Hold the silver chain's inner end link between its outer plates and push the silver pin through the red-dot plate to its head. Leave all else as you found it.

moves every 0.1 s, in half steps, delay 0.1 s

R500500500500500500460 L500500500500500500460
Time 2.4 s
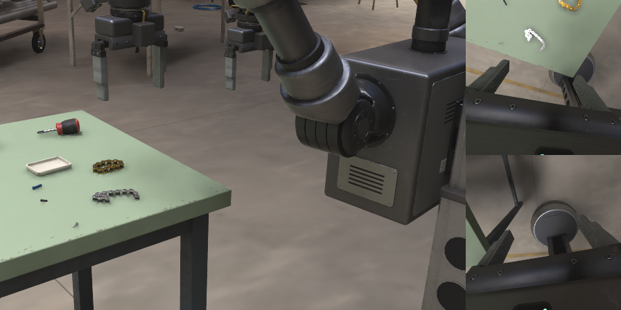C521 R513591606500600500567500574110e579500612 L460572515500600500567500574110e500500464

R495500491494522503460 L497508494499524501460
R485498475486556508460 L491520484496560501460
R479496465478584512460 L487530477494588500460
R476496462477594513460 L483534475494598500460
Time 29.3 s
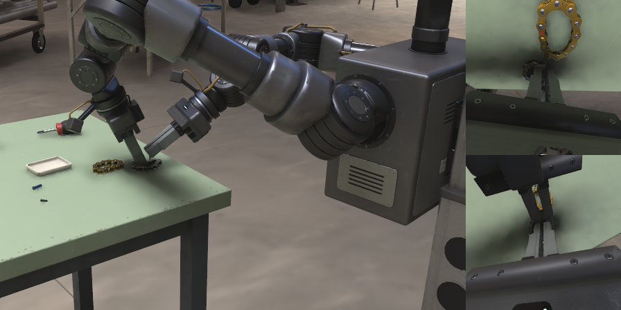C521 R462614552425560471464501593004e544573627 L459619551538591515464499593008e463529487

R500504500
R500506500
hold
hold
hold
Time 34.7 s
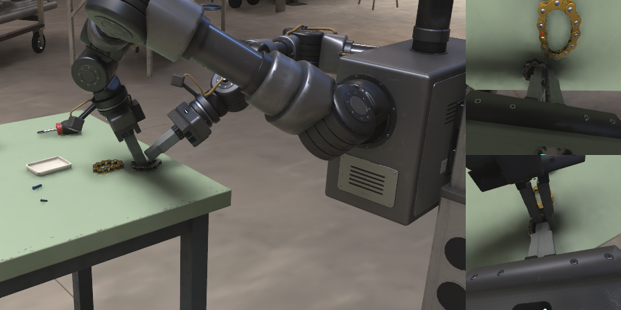C521 R462616551425559471464501593000e544574627 L459619551536592515464499593008e464529487

R499512501 L500496500504500477500
R499512501 L499496501504500480500
hold
L500500500500500497497
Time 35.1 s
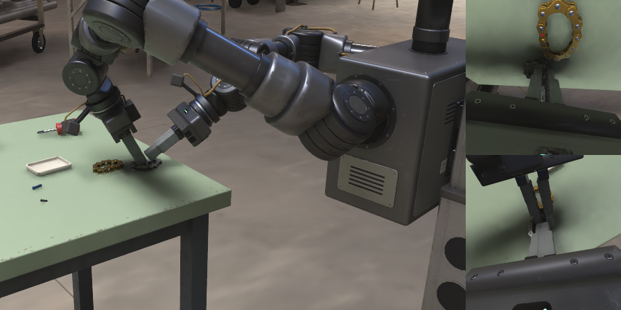C521 R461616551425559471464501593000e544574627 L459619551545588516464501593007e463531487

L500500500500500500500
hold
hold
hold
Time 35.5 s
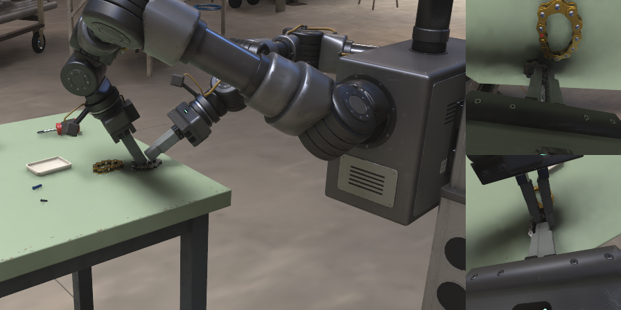C521 R462616551425559471464501593000e544574627 L459619551545588517465501594007e462531487

hold
L499500501500500500505
hold
hold
hold
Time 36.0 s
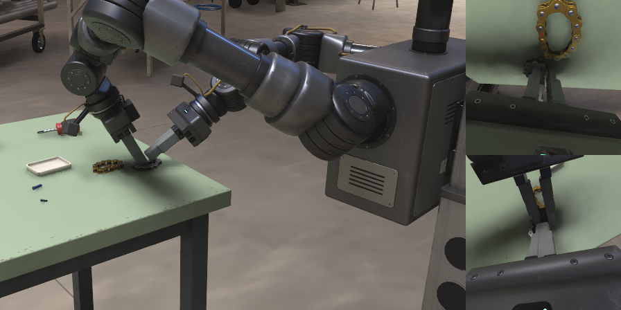C521 R462616551425559471464501593000e544574627 L459618551545588517465501594012e463531488

L497502500497500506500
L497506500492500518500e506486503
L497506500489500529500
L496506498489500535500
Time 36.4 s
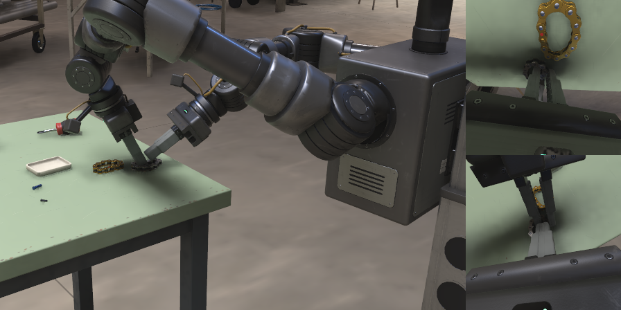C521 R462616551425559471464501593000e544574627 L459619551539591514465501594012e463530488

L494506500490500528500
L497506500495500515500
hold
hold
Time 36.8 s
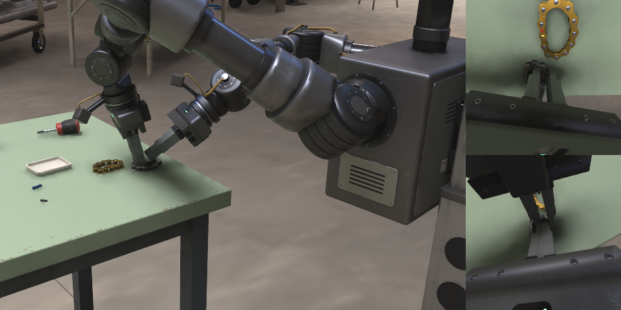C521 R462616551425559471464501593000e544574627 L458620551524597509465500593012e465526490

hold
L499502501500500500495
hold
hold
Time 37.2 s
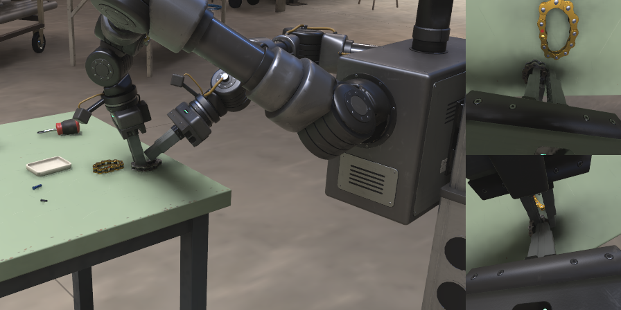C521 R462616551425559471464501593000e544574627 L458620551524597509465500593011e465526490

L500502500500500500497
hold
L500502500500500500497
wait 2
L500500500502500493500
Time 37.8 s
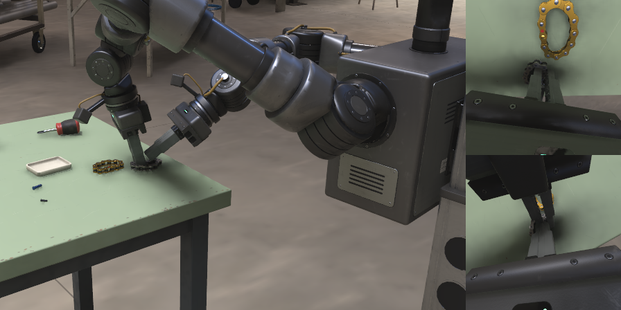C521 R462616551425559471464501593000e544574627 L458620551523597509465500593008e465525490

L500498500503500486500
L500496500503500483500
L500496500503500486500
L500496500502500490500
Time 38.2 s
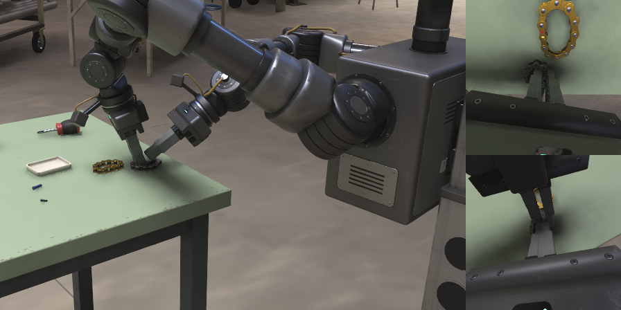C521 R462616551425559471464501593000e544574627 L458620551530595511464501593008e464527489

hold
L499498501
hold
hold
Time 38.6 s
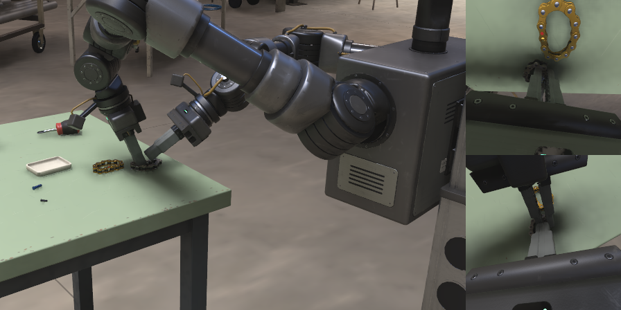C521 R462616551425559471464501593000e544574627 L458620551534593512464501593008e464528489

R501498501500500497514 L499500501497500511500
R508484503 L497502500495500521500
R528476512 L493502498495500518500
R547476519 L490500495
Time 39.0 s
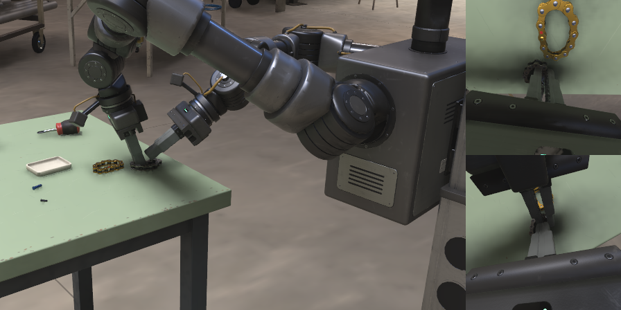C521 R462615552425560471465501593000e544573627 L458620551528596510464501593008e465526490

R539486516
hold
hold
hold
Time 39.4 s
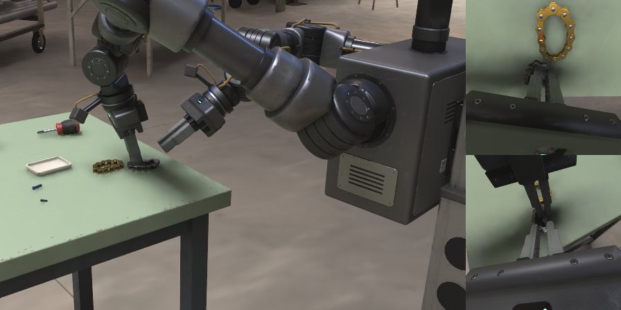C521 R468612554425560471465501593014e545571631 L457620551524597509464500593008e465525490

hold
R501500501
hold
R508492503500500500526 L500500500500500500510
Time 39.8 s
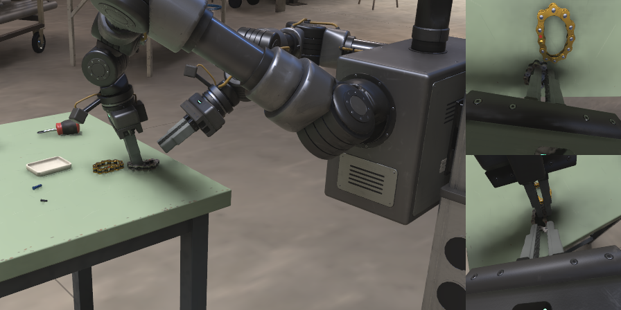C521 R468612554425560471464501593014e545571631 L457620551524597509464500593008e465525490

R524476508 L500500500500500500506
R536462513 L497486500500500500532
R540458514 L496462498
R539458516e513458520 L487432498e520472492
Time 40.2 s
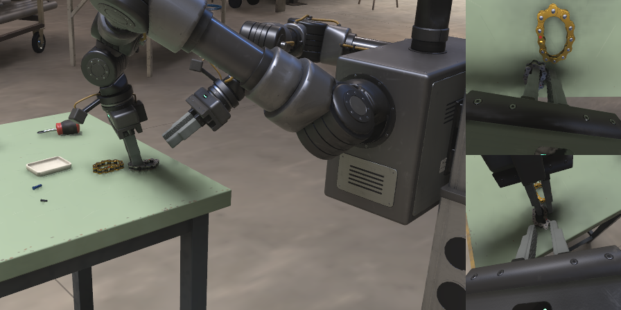C521 R472608555425560471464501593031e547569633 L456619551525597509464500593014e466525490

R540458514 L475410493
R532464511 L472420493
R518480508 L483454497
hold
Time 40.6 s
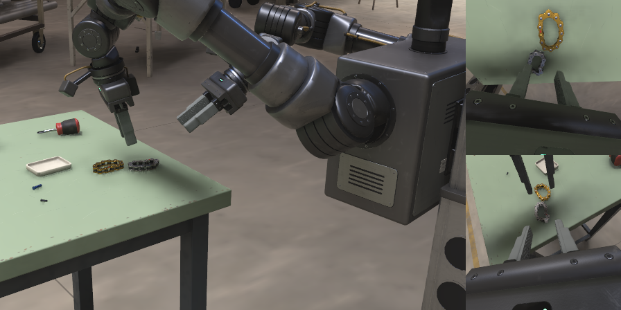C521 R480600558425560471465501594040e549561637 L452605549524597509464500593040e470518489

L499500499500500500500
hold
hold
L501500501
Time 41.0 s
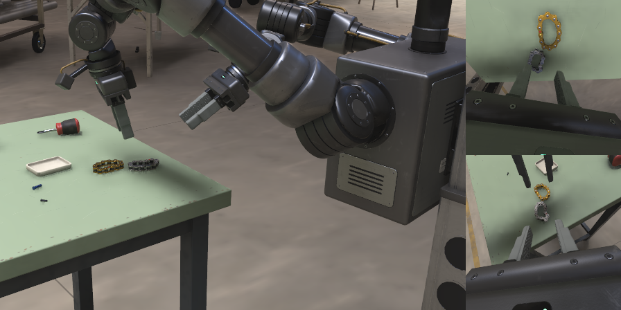C521 R480599559426560471464501593040e550561637 L452603549525597509464500593040e471517490

hold
hold
hold
hold
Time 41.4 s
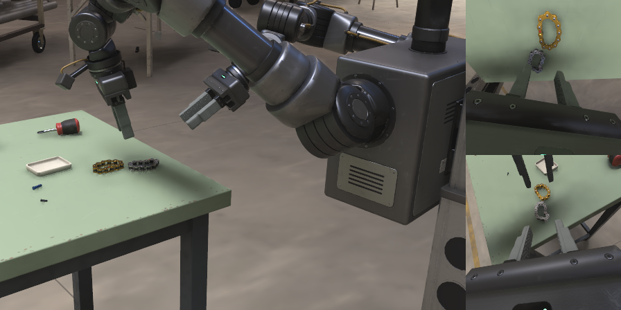C521 R480599559426560471464501593040e550561637 L452603549524597509464500593040e471518490

hold
hold
hold
hold
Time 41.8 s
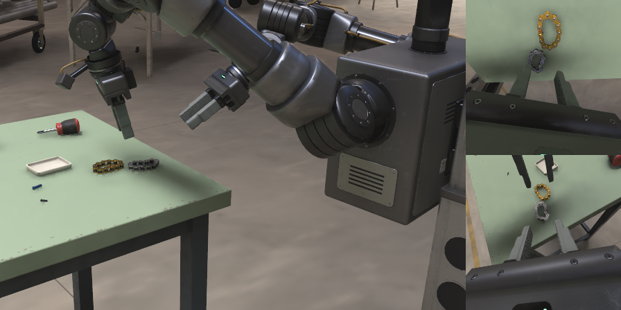C521 R480599559426560471464501593040e550561637 L452603549524597509464500593040e471518490

hold
hold
hold
hold
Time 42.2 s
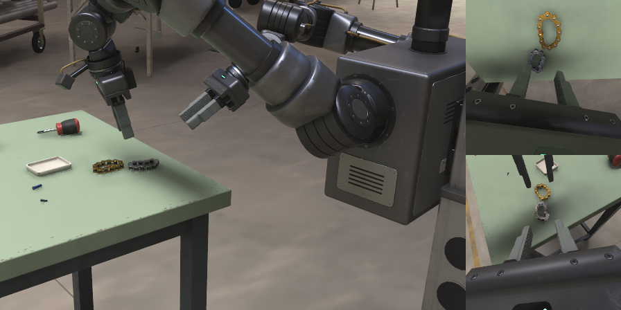C521 R480599559426560471464501593040e550561637 L452603549524597509464500593040e471518490

done
